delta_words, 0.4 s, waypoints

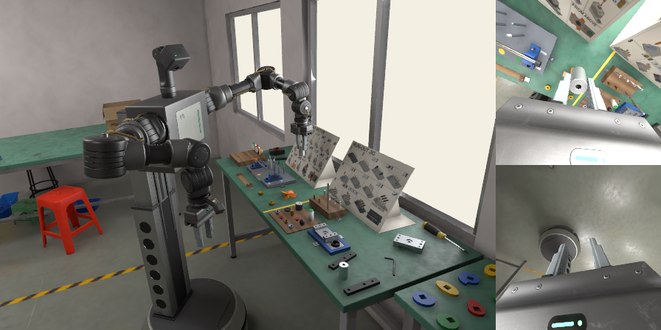R -177 593 917, 0 100 0, -47 0 -88, 41. L 236 566 1665, 0 100 0, 61 0 -79, 29. Base. Camera 810, -3 36 93, 100 7 0

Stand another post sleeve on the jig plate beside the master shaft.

R right 0 tipaway 0 L up 1 near 1 tipaway 0 close 29 B500500594
